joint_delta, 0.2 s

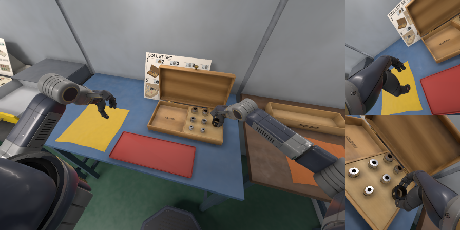R joints 34 67 -88 77 50 -54 30, 609 -107 77, 0 0 -100, 94 33 0, 43, tips 15 17 124, 24 75 125, 6 75 125, -11 43 56, -22 42 51. L joints 88 64 -68 114 58 -85 22, 430 389 214, 0 0 -100, -99 -15 0, 47, tips 15 -16 124, 24 -78 126, 7 -78 125, -10 -40 66, -21 -39 59. Torso joints 648. Base. Head 14 49. Camera 110 20 646, 64 16 -75, 24 -97 0

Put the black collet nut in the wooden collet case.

R499496497495496506501485t502522496i499489498m500490497r500500500l501499501 L500500500500500500500501t500501500m500500500r500500500l500500499 B500500500
